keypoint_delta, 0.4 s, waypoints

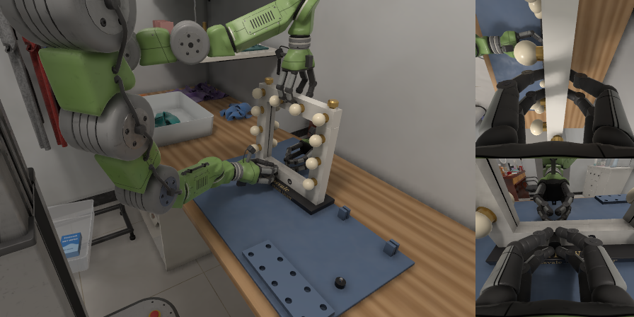R 127 547 876, 79 30 54, 56 0 -83, 2, tips 18 -9 147, 18 9 146, -18 8 146, -18 -9 146. L 180 286 868, 5 100 2, 83 -5 56, 26, tips 19 23 144, 18 -19 144, -18 -19 144, -18 23 145. Base. Camera 1391, 1 50 87, 100 -2 0

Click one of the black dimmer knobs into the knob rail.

R510500507497499503502499496t500499500i500501500m500504501r500496501 L500515501486501491510499507t500461478i500549464m500549466r500447463 B500500500
